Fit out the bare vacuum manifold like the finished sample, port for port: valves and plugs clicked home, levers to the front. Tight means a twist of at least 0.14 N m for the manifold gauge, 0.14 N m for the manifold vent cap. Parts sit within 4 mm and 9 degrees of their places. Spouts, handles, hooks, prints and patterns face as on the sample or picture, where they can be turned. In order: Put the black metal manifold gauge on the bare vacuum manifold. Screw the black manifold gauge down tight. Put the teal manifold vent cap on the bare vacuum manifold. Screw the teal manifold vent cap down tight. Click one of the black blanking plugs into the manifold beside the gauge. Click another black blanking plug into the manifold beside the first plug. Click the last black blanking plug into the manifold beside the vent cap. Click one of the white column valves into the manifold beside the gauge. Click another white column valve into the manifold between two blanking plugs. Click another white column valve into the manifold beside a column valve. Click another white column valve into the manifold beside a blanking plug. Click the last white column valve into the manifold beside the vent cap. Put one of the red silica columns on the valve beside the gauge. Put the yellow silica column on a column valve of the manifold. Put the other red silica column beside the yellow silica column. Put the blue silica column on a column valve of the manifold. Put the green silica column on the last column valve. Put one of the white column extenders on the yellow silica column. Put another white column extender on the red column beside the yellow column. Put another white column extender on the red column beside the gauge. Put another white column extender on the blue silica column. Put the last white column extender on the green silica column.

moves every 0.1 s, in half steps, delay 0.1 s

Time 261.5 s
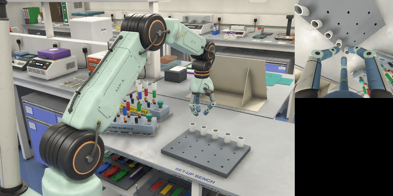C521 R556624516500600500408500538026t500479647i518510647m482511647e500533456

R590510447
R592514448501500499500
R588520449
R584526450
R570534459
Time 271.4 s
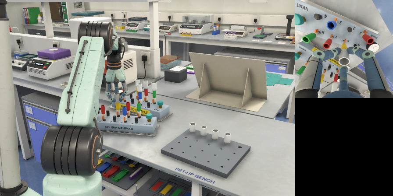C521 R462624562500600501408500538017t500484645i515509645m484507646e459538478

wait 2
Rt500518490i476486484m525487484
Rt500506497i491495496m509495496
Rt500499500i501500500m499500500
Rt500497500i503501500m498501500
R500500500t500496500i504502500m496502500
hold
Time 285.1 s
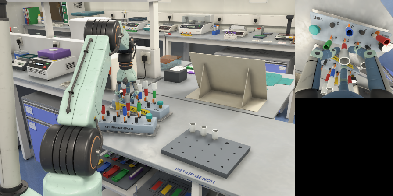C521 R475623559500600500413500549028t500479645i520511646m480511647e465537476

Rt500497501i501501500
R500494500t500497501i501501500m499501500
R500480500t500497501m499501500
R500464500i501501500
R500448500
R506446498
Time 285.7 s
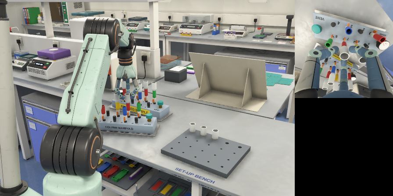C521 R475616559500600500413500549032t500476646i521512646m479512647e465535475

R513460494
R532480485
R556494472
R576506462
R590514457
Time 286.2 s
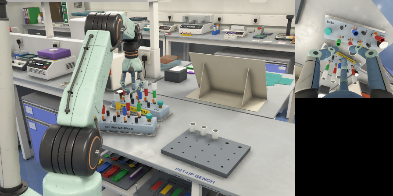C521 R486611554500600500413500549032t500476646i521512646m479512647e470530470

R596520455
R598522453
R595524453
R596526452
R598526453
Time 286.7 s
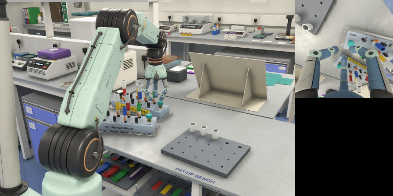C521 R512617541499600500413499549032t500476646i521512646m479512647e480528464

R596526455
R596526455
R595526453
R595526453
R595526453
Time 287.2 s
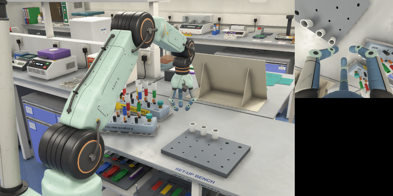C521 R538624528499600500413499549032t500476646i521512646m479512647e492532461

R598528453500500497500
R593530455
R586534458
R573534465
R553532475
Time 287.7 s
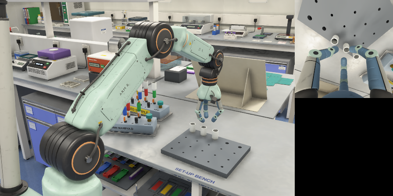C521 R562632516500600500413500549032t500476646i521512646m479512647e505539459

R531526486
R513518494
hold
R500502500
hold
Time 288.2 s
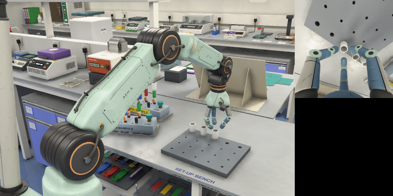C521 R567637514500600500413500549032t500476646i521512646m479512647e508542459

hold
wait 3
R500512500
R500524500
R500532500
R500536500
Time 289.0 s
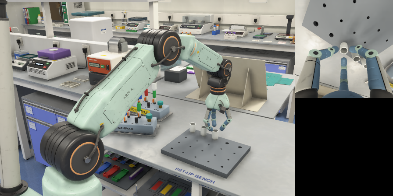C521 R567641514500600500413500549032t500476646i521512646m479512647e508544459

R500538500
R500534500
R500524500
R500516500
hold
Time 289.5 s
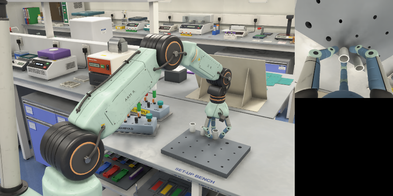C521 R567649514500600500413500549032t500476646i521512646m479512647e510547461

hold
hold
Rt500505500i496498500m504498500
hold
Rt500505500i496498500m504498500
Rt500505500i496498500m504497500
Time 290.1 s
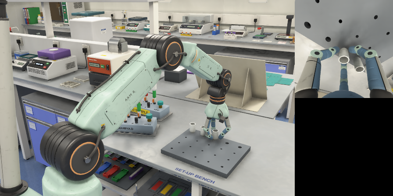C521 R567649514500600500413500549025t500480646i518511646m482511647e510547461

Rt500505500i496498500m504497500
Rt500501500i499499500m501499500
Rt500508496i490494494m511494494
Rt500515491i480488487m521488487
Rt500521488i474485483m526485482
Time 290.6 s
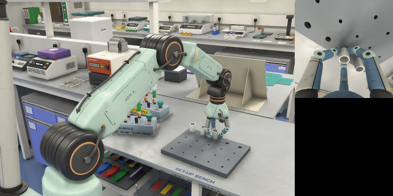C521 R567649514500600500413500549020t500483646i516509646m484509647e510547461

Ri475486484
R500496500t500519490
R500486500
R500472500
R500460500
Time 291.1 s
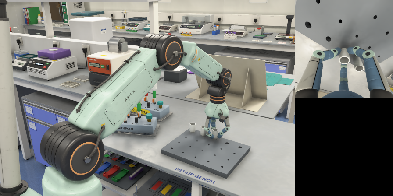C521 R567647514500600500413500549018t500484646i515509646m484509646e509546460

R497454500
R493454501
R475458508
R451464517
R428466524
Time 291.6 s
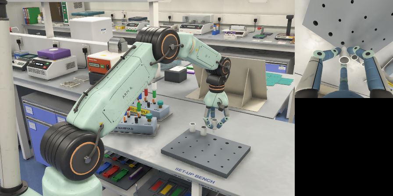C521 R563635515500600500413500549018t500484646i515509646m484509646e504539459

R409468527
R399472531
R397476532
R397478532
R397478532m526487483
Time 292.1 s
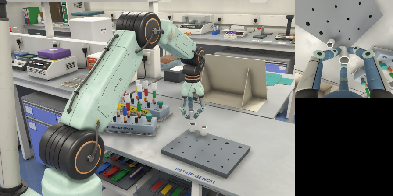C521 R537627524501600500413501549018t500484646i515509646m484509646e490528459

R397480532
R395480532
R397478532
R399478531500500503500
R396480531
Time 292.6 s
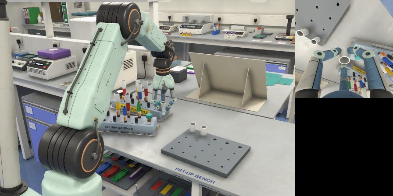C521 R509621533501600500413501549018t500484646i515509646m485509646e477523459

R397480532
R397480532
R397480532
R397478532
R396480533
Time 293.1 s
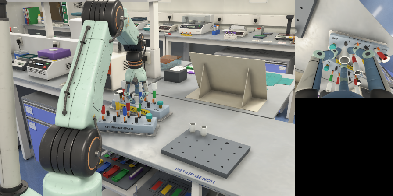C521 R481616541501600500413500549018t500484646i515509646m485509646e466522462

R395482532
R397486532
R403490530
R416496526t500518490i475487484
R435504520
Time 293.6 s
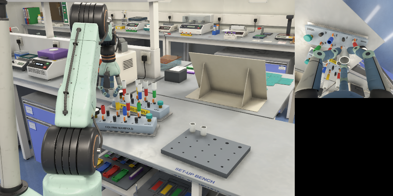C521 R453612550501600500413500549018t500484646i515509646m485509646e455525467

R461512513
R483512505
R496508501
hold
hold
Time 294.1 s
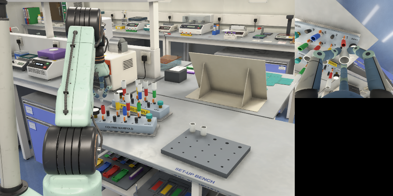C521 R446614552500600500413500549018t500484646i515509646m485509646e453527469

hold
R500500500
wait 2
R503510500
R503518500
R503520500
R501520499
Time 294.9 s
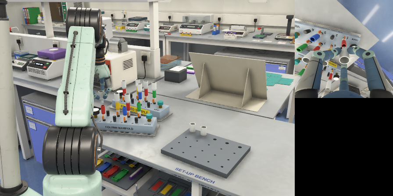C521 R446617552500600500413500549018t500484646i515509646m485509646e453528470

R500516500
R500512500
R500512500
R500512500
R500510500
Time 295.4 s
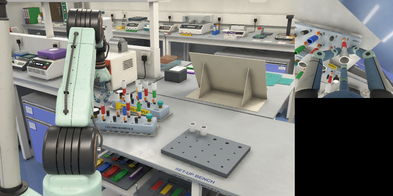C521 R446620552500600500413500549018t500485645i515509646m485509646e453528471

hold
hold
R500514500t500520489i472486481m529485480
R500520500t500522487i470485479m531484477
R500524500i469485478
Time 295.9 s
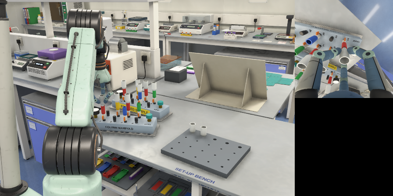C521 R446621552500600501413500549018t500485645i515509645m485509646e453529471

R499528499
R499528499
R500526500
R501526499t500522487i471482479m530482478
hold
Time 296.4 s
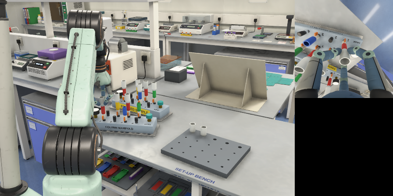C521 R446624552500600501413499549017t500486645i515509645m484509645e454529471

R500514500
R500506500
R499500501
R499496501
hold
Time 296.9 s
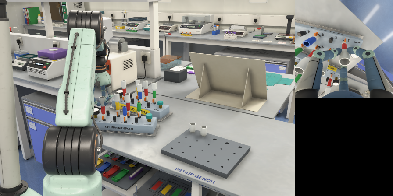C521 R446624552500600500413500549017t500485645i516509646m484508646e453529471

hold
Rt500517491i476487485m524487485
Rt500506497i491495496m509495496
Rt500499500i501500500m499500500
Rt500497500i503501500m498501500
Rt500496500i503502500m497502500
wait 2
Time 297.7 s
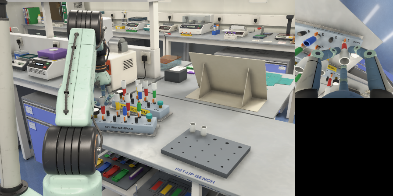C521 R446623552500600500413500549027t500480645i519511646m481510646e453529471

Rt500497500i501501500m499501500
R501498499t500497501i501501500m499501500
R500488497t500497501i501501500m499501500
R499474499t500498501i501501500m499501500
R499454501
R503440500t500499500
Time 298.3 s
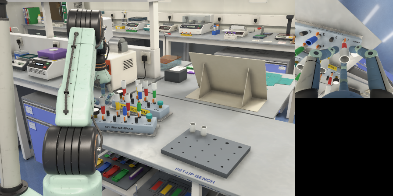C521 R446619552500600500413500549031t500476646i521512646m479512646e453528470

R513444497
R527458492
R553476488
R576490481500498500500
R594504476
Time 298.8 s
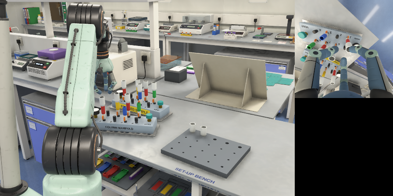C521 R455608550500600500413500549032t500476646i521512646m479512646e458523465

R602514474499496499500
R602520474
R599524473500498500500
R601526475500498500500
R601526475499496499500
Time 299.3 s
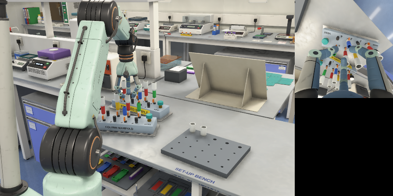C521 R482613542499600500412499547032t500476646i521512646m479512646e469522461

R602526474
R602526474501498499500
R601526472501496499500
R601526472
R602526474499498499500
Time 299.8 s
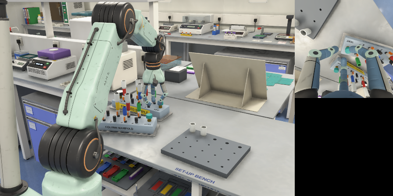C521 R510620535499600500410499544032t500476646i521512646m479512646e480525461

R602526474499496499500
R602526474
R601528475501498499500
R598530475501498499500
R598532475
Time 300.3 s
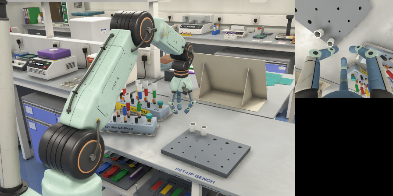C521 R537627528499600500409499542032t500476646i521512646m479512646e494533461

R585534478500498497500
R569536482
R540530488500498500500
R520522493
R507512499
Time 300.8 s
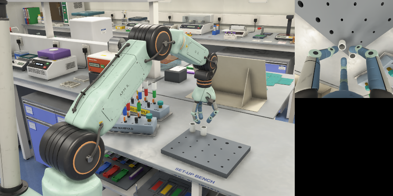C521 R555636523499600500408499540032t500476646i521512646m479512646e503541462

hold
hold
R500500500
hold
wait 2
R500512500
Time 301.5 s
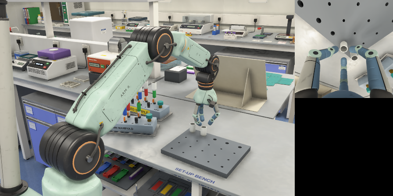C521 R556637523500600500408500540032t500476646i521512646m479512646e503541462

R500524500
R500532500
R500534500
R500536500
R500534500
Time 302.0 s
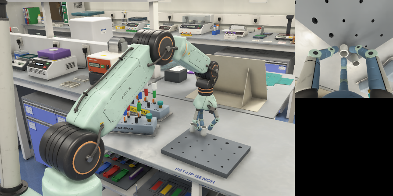C521 R556645523499600500408499540032t500476646i521512646m479512646e504545464

R500524500
R500516500
hold
hold
hold
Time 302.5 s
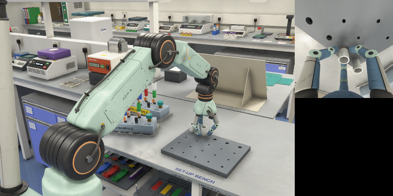C521 R556649523500600500408500540032t500476646i521512646m479512646e505547465

hold
Rt500505500i496498500m504498500
hold
Ri496498500m504498500
Rt500505500i496498500m504498500
Ri496498500m504498500
Rt500501500i499499500m501499500
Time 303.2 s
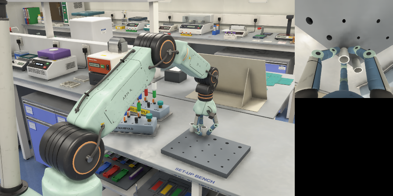C521 R556649523500600500408500540022t500481647i517510647m483510647e505547465

Rt500507496i490494494m511494494
Rt500515491i480488487m520488487
Rt500521488i474485482m526485482
Rt500519489i476486484
R500496500
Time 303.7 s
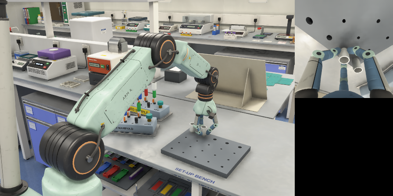C521 R556649523500600500408500540018t500484645i515509646m485509646e505547465

R500486500i475486484
R500474500t500518491
R500466500
R493456501
R480448504500498500500
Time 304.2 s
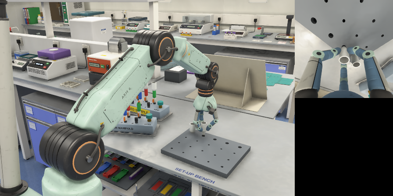C521 R556641523500600500408500540018t500483645i515509646m485508646e503543463

R458446510500494500500
R434446519500488500500
R416454523499486499500
R406460527500486500500
R405464528499486501500
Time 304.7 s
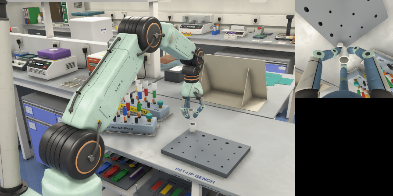C521 R537628528501600500405500531018t500483645i515509646m485508646e492532461

R406468527499484501500
R403472527500484500500
R402472528501484501500
R403472527500484503500
R403472527499484501500
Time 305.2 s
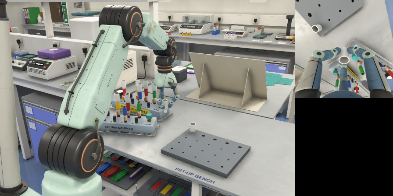C521 R511620535500600500401500516018t500483645i515509646m485508646e479525461

R403472527500486500500i475487484m525487484
R405474525501486501500
R405476525500484503500
R405478528499484501500
R412484527500486500500
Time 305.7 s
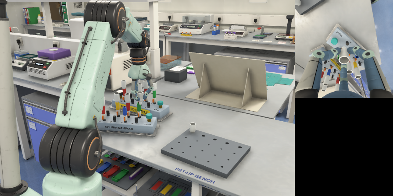C521 R485613543500600500400500502018t500484645i515509646m485509646e469523462

R421492522501488501500
R441502515501492501500
R467510508500496500500
R486510505
R497506503
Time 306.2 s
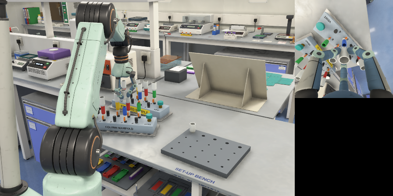C521 R471613547501600500400501495018t500484645i515509646m485509646e463524464

hold
R500502500
hold
hold
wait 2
R501510499
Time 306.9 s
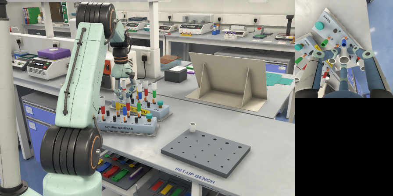C521 R471614547500600500400500495018t500484645i515509646m485509646e464524465

R501518499
R500522500
R500520500i475488484m526487483
R500516500
R500512500
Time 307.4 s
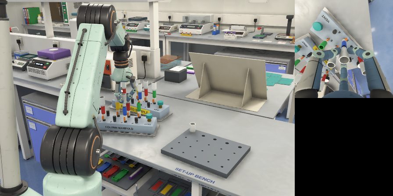C521 R471619547500600500400500495018t500484645i515509646m485509646e464525466

R500512500
R500512500
R500510500
R500508500
hold
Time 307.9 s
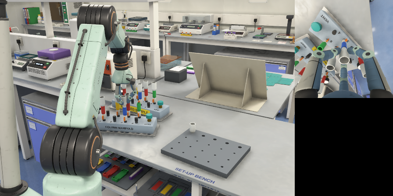C521 R471620547500600500400500495018t500484645i515509645m485509646e464525466

hold
R500512500t500520489i472486481m529486480
R501520499t500522487i470484478m531485478
R501524499
R501526499m531484478
R501526499
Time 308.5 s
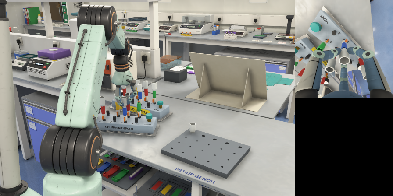C521 R471623546500600501400500495018t500484645i515509645m485509645e464526467

R500524500
R500526500t500522487i471483479m530482478
hold
R501512499
R500506497
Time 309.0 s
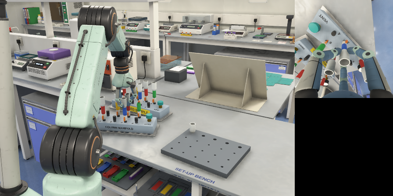C521 R471624547500600501400500495017t500485645i515509645m484508645e464526467

R500500500
R500496500
hold
hold
R500502500
R500508500
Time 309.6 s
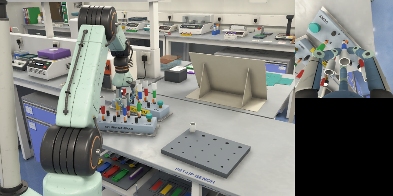C521 R471624546500600500400500495017t500485645i515509645m484508646e464526467

R500512500
R500518500
R500522500
R500524500
R500524500
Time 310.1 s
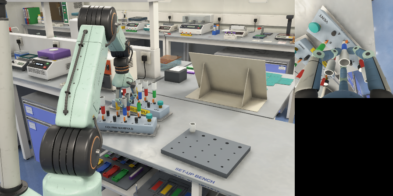C521 R471624547500600501400500495017t500485644i515509645m484508645e464526467

hold
R500516500
R501506499
R500500500
R500496500
R500494500
